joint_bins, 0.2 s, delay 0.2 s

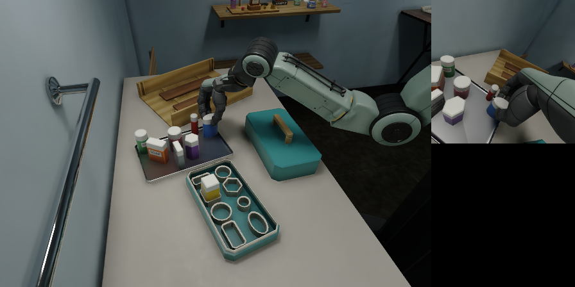R joints 24 22 95 -19 -82 44, 646 -298 78, 16 6 -98, 38 -93 0, 21, tips 20 35 148, 30 75 150, 8 75 150, -13 48 76. Torso joints 634. Base. Camera 739 336 553, -13 -73 -67, -99 17 0

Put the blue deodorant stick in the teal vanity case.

125 122 143 139 123 110 14 128 131 127 128 126 128 128 126 127 128 128 127 128 128 128 128
